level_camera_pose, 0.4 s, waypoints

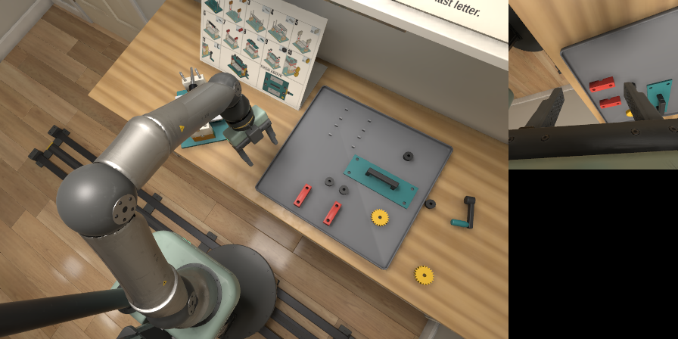R -92 797 298, 26 92 -30, 76 0 65, 79. Base. Camera 958, -13 95 29, 99 14 0
R477699324526592470576500565079 B500500500

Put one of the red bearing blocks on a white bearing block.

R503720301539588473556500583079
